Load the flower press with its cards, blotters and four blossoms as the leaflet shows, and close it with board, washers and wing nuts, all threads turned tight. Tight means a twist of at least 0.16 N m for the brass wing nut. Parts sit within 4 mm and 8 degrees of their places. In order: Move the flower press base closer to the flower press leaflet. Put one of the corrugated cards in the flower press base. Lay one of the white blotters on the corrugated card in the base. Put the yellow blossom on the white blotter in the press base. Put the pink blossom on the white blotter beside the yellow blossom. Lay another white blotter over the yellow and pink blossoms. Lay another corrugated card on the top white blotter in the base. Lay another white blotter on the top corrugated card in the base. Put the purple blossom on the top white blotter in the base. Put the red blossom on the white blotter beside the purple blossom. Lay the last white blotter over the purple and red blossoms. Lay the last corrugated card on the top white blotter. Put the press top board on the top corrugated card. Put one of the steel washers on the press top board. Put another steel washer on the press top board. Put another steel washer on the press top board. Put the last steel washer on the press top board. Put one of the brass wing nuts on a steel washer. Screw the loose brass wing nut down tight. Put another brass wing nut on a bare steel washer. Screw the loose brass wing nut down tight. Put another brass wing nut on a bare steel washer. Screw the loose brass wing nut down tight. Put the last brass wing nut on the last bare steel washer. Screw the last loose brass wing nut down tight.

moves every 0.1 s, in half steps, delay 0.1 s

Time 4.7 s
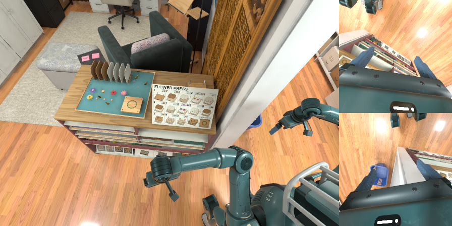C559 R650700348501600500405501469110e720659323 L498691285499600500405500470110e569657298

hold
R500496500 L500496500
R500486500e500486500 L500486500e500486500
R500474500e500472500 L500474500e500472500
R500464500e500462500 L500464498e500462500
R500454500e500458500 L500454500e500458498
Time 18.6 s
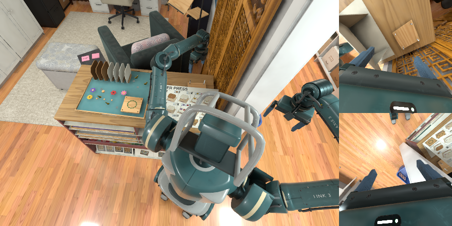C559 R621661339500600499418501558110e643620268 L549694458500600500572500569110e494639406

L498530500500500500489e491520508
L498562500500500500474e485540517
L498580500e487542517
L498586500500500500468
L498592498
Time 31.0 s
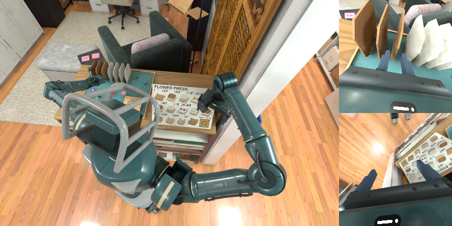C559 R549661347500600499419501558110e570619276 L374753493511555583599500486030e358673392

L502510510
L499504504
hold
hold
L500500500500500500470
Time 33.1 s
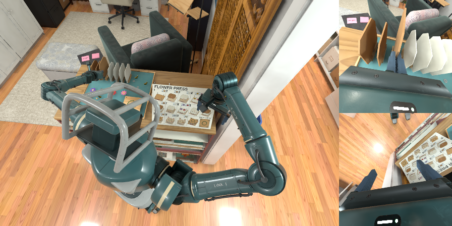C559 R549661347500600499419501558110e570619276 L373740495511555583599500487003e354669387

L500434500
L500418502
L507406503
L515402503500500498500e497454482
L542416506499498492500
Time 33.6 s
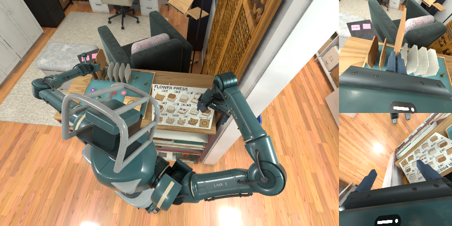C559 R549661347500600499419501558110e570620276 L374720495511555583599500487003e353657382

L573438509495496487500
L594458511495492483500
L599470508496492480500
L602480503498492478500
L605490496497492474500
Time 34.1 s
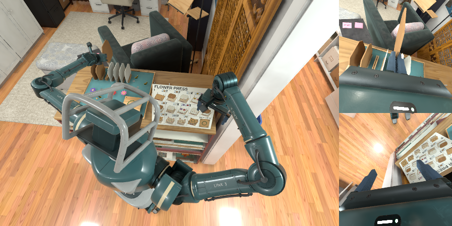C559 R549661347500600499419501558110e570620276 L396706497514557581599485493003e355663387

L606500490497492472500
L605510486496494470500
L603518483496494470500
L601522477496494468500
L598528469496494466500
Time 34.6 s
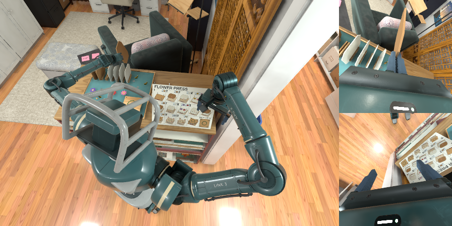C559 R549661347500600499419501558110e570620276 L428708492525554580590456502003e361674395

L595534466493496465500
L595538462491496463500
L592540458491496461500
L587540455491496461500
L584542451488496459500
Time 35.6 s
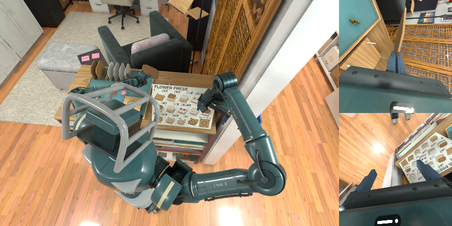C559 R549661347500600499419501558110e570620276 L474731467554541574537410523003e376704397

L561548444482498457500
L546538455485498464500
L532530465487498474500
L517516481493498485500
hold
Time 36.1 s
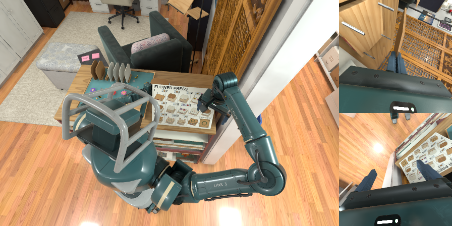C559 R549661347500600499419501558110e570620276 L487741455564532570506407537003e382721388

hold
hold
L503522495
L507544493
L505552495
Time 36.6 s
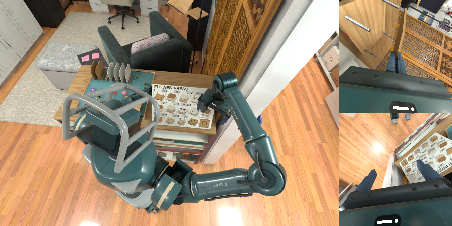C559 R549661347500600499419501558110e570620276 L488746453564531570505407537003e383724386

L502550500
L500542500
L500534502
L499522504
L499512504500500502513
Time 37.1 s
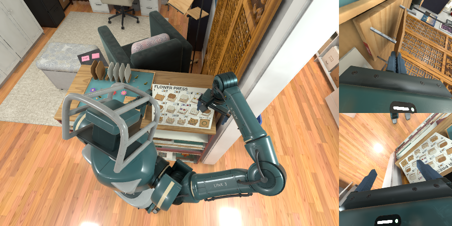C559 R549661347500600499419501558110e570620276 L489756454564531570505407537003e387729381

L500504502
hold
hold
L500500500500500500512
L500502500
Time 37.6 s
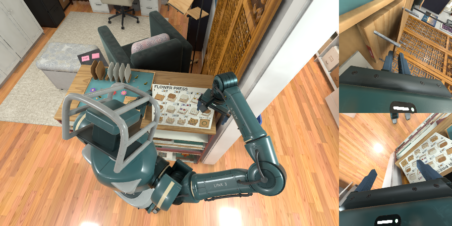C559 R549661347500600499419501558110e570620276 L488757454564531570506407536020e387729381

L500504502500500500513
L500506502
L500504500500500498515
L500504498
L499504496500500500513
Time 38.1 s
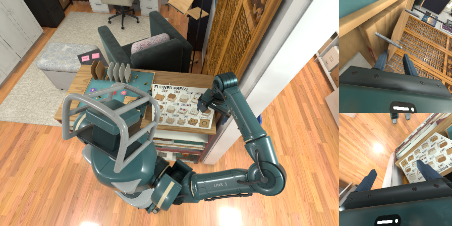C559 R549661347500600499419501558110e570620276 L489758454564531570505407537051e387730380

L498502490
L497500484
L498500476e488500492
L497500472e488500490
L497500482e494502491
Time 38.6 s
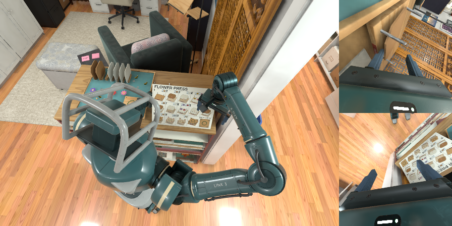C559 R549661347500600499419501558110e570620276 L488759450564531570505407537059e385730378

L499500494
hold
hold
L501470496
L498442490500500502497
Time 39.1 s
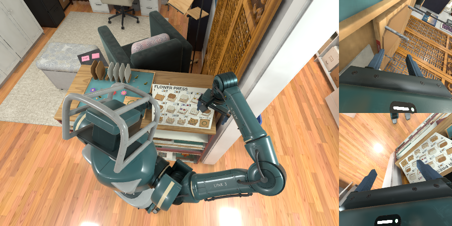C559 R549661347500600499419501558110e570620276 L488758448564531570505407537059e384730378

L485436485502500510500
L467448478505504517495
L441474477510506531500
L419494479514508544494
L406500487518510550500
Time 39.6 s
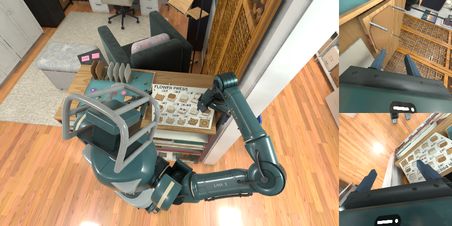C559 R549661347500600499419501558110e570620276 L477745443560539570524408531047e370713386

L402502500516510550494
L401502513516510550500
L399500525518510552494
L401500537516512552500
L405500546516510550495
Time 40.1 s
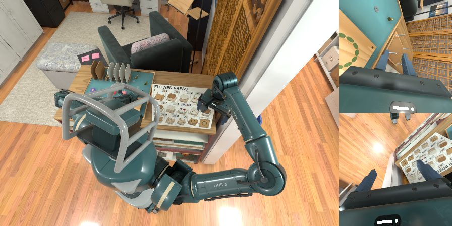C559 R549661347500600499419501558110e570620276 L449746446544553573567427512033e358682390

L411502556518508550500
L416504563516510552500
L424504571516510552500
L434506580518510550500
L446510579515508548500
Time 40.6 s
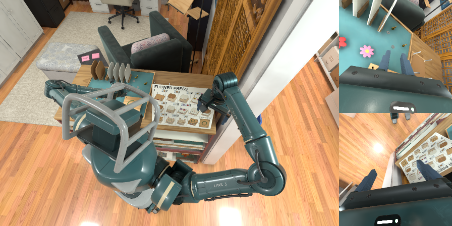C559 R549661347500600500419501558110e570620276 L426746463524557578594467495028e358673391

L459512575514508544500
L475512562513506534500
L486510543508504523500
L496504521504502511500
hold
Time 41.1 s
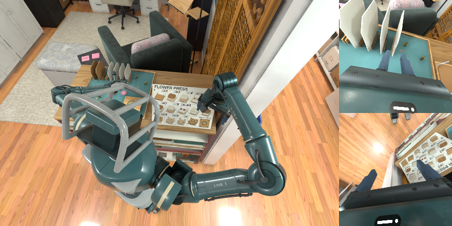C559 R549661347500600499419501558110e570620276 L418749480511555583599499487028e360685392

L500500500
hold
L500502502
L503510516
L506518529
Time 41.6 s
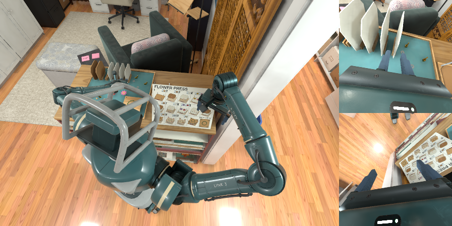C559 R549661346500600500419501558110e570620276 L418750481511554583599500487028e361688392

L505522536
L504522532
L502514520
L500506508
L500502502
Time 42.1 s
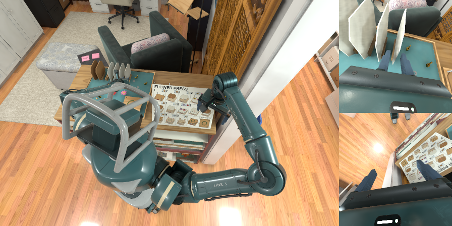C559 R549661347500600499419501558110e570620276 L419755488511554583599500487028e365695393

hold
hold
L500500500500500500471
hold
hold
hold
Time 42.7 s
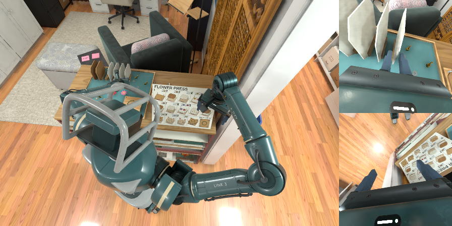C559 R549661347500600499419501558110e570620276 L419755488511554583599500487011e365695393

hold
hold
hold
hold
L500474500
L502448500
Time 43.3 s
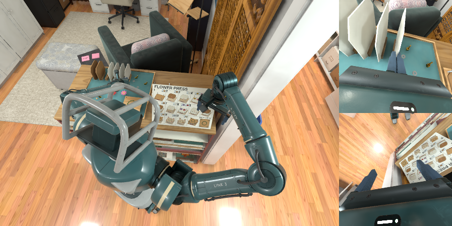C559 R549661347500600499419501558110e570620276 L419753488511554583599500487001e364694393

L515432495500498490500
L534428487498494476500
L554434482497490464500
L569444477495486454500
L576454471492486449500
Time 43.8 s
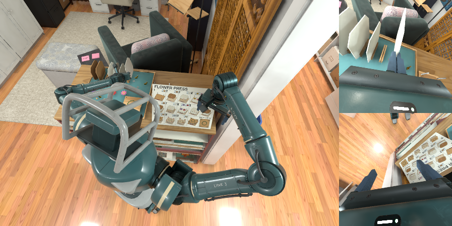C559 R549661347500600499419501558110e570620276 L431735484519552583596474495001e363688394

L580462469492488447500
L582472468492490447500
L583480466490492449500
L583490464488492449500
L580498462486494448500
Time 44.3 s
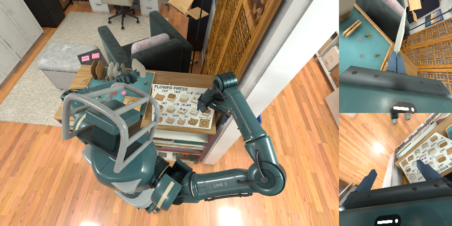C559 R549661347500600499419501558110e570620276 L453728475536547581571430509001e368700394

L582510458486496448500e539580480
L581518456484496450500
L581528454482496450500
L579536453481498451500
L573540454479500453500
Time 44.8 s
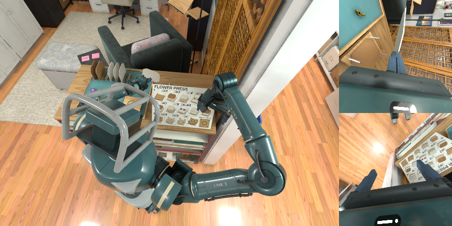C559 R549661347500600499419501558110e570620276 L476733462554538575530408525001e381722386

L565544455480502459500
L550540464486502468500
L534528475490502478500
L518514486494502489500
hold
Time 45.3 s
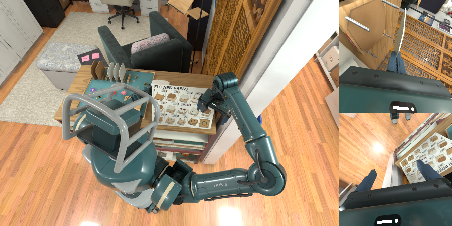C559 R549661347500600499419501558110e570620276 L488742454564532570505407537001e389733377

hold
hold
L500520498
L499540496
L499550496500498500500
L500548498
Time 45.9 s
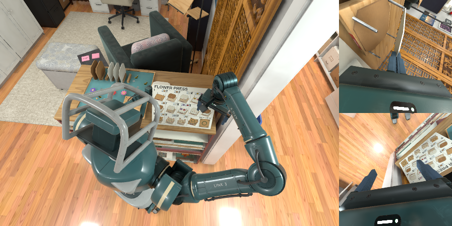C559 R549661347500600499419501558110e570620276 L488748453564532570505407537001e390735373

L498538502
L499530504
L501520504
L500510502500500500515
hold
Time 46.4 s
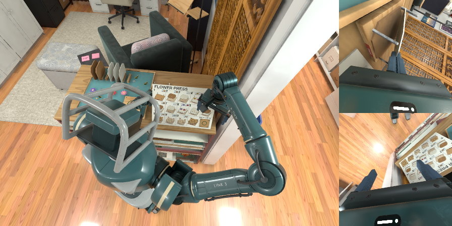C559 R549661347500600499419501558110e570620276 L488756454564532570505407537001e392737371

hold
hold
L500500502500500500511
L500502502
L500504502500500500513
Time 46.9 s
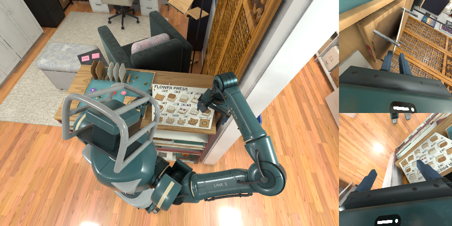C559 R549661347500600499419501558110e570620276 L488757454564531570505407537027e392737371

hold
L500504500500500500516
L500504498
L499504496500500500513
L499502492
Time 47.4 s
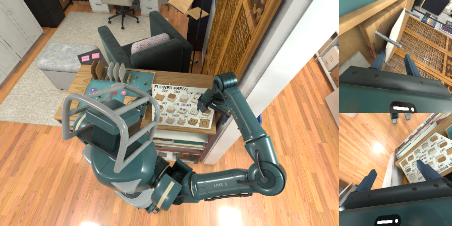C559 R549661347500600499419501558110e570620276 L488758454564531570505407537056e393738370

L497500484
L498500476
L497500472
L498502480
hold
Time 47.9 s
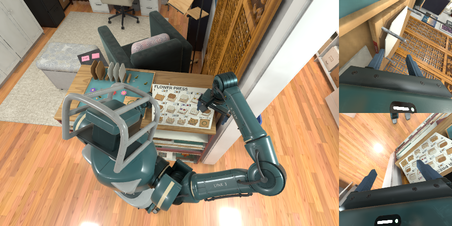C559 R549661347500600499419501558110e570620276 L488758448564531570505407537059e391739366

L500500500
hold
hold
hold
hold
L499468496
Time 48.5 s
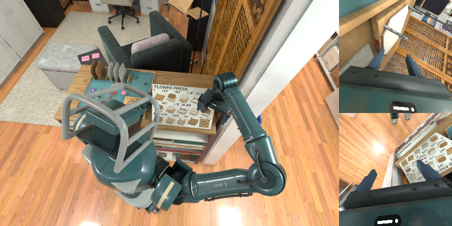C559 R549661347500600499419501558110e570620276 L488758448564531570505407537059e391739366

L494436491498500500500
L472440493491494506500e471480520
L445460498482486514500e463476519
L415486502473480519500e451466521
L393506506468476522500e445458521
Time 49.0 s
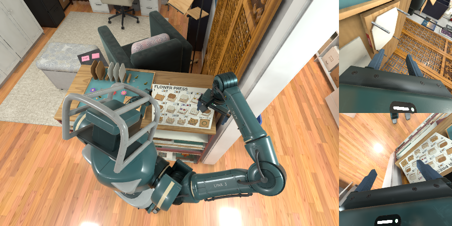C559 R549661347500600499419501558110e570620276 L479746447556542571508412546059e382732371

L383514508466474523500e444454517
L383514508465474521500e448452514
L383514506467474518500e451452509
L381514506469474518500e452452505
L381512506471476518500e455452500
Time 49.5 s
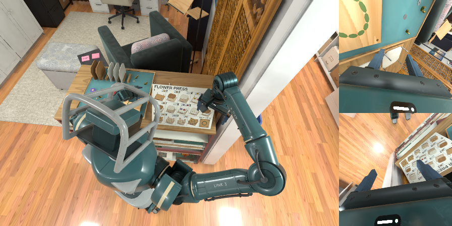C559 R549661347500600499419501558110e570620276 L447749449529573563509433574059e367719374

L383510506472476515497
L383510506474474513497
L383510506476474511500
L385510505476474511500
L385510505476474511500
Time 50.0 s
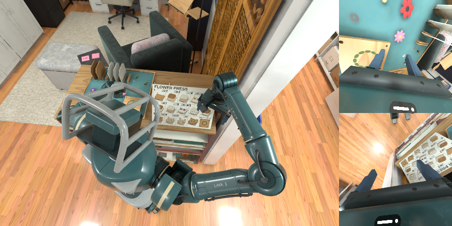C559 R549661347500600499419501558110e570620276 L415752450506589546497454589056e358709372

L385508505477474508500
L387508503479476506500
L387510503478476504500
L389510505480474502500
L391510504480474500500
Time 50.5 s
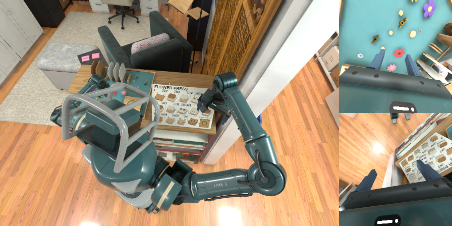C559 R549661347500600500419501558110e570620276 L383754451492597525477474594056e355705370

L393512504479474498500
L393514504480472494500
L401518502482472489500
L423518502485476487500
L449516501490480488500
